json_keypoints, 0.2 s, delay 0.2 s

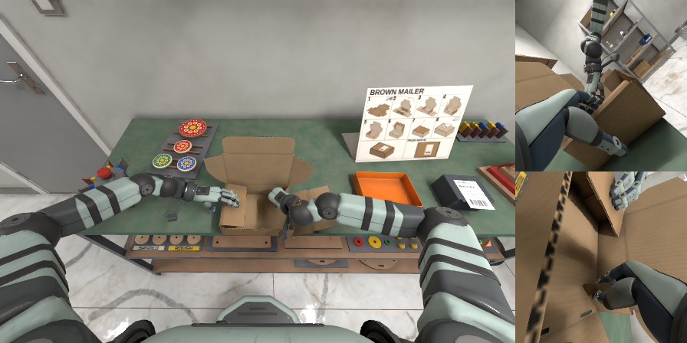R 486 -78 826, 34 -21 -91, 70 71 10, 0, tips 9 36 103, 17 44 105, 4 46 105, -11 48 102. L 447 112 857, -4 -47 -88, -4 88 -47, 78, tips 12 6 105, 18 -85 105, 3 -85 105, -11 -83 103. Base. Head 0 52. Camera 125 1 1471, 61 0 -79, 0 -100 0
{"right": {"points": [444.3, -52.3, 935.5, 478.6, -84.8, 824.7, 492.5, -70.6, 826.6], "thumb": [8.8, 35.8, 103.0], "index": [17.0, 44.0, 104.7], "middle": [4.0, 45.7, 105.0], "ring": [-10.5, 47.7, 102.1]}, "left": {"points": [451.7, 168.8, 962.2, 444.6, 155.4, 833.4, 448.8, 68.8, 879.8], "thumb": [12.5, 6.1, 104.6], "index": [17.7, -84.6, 105.0], "middle": [3.3, -85.0, 105.1], "ring": [-11.4, -83.4, 102.6]}, "base": [0.0, 0.0, 0.000], "head": [0.001, 0.909]}

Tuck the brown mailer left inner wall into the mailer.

{"right": {"points": [444.8, -54.0, 920.4, 477.0, -87.7, 809.4, 490.8, -73.3, 810.8], "thumb": [17.7, 67.1, 84.0], "index": [16.2, 25.1, 94.7], "middle": [4.2, 35.9, 100.3], "ring": [-10.0, 43.7, 100.7]}, "left": {"points": [458.9, 173.4, 953.9, 452.4, 143.8, 829.8, 454.4, 70.5, 878.3], "thumb": [12.5, -1.8, 104.7], "index": [17.7, -76.3, 105.1], "middle": [3.2, -84.0, 105.1], "ring": [-10.7, -84.0, 102.6]}, "head": [0.002, 0.907]}
